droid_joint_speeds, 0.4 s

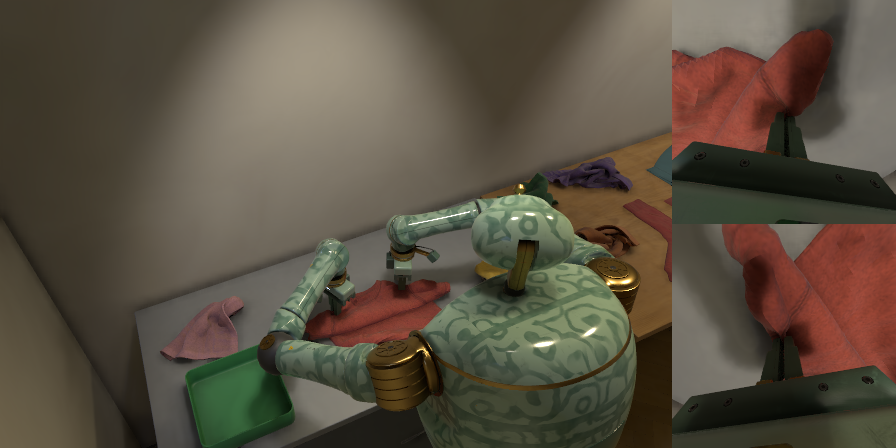R joints 96 10 -98 80 115 -96 38, 527 -9 45, 0 0 -100, -88 47 0, 4. L joints 70 37 -61 99 110 -125 30, 523 200 47, 1 0 -100, 92 39 1, 3. Torso joints 242. Base. Camera -376 512 1152, 72 -26 -64, -39 -92 -6

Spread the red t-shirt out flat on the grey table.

[0.07, 0.01, 0.02, 0.03, 0.08, -0.05, 0.04, 0.99, 0.09, 0.02, -0.03, 0.03, 0.12, -0.05, 0.07, 0.99, 0.000, 0.000, 0.000, 0.000]
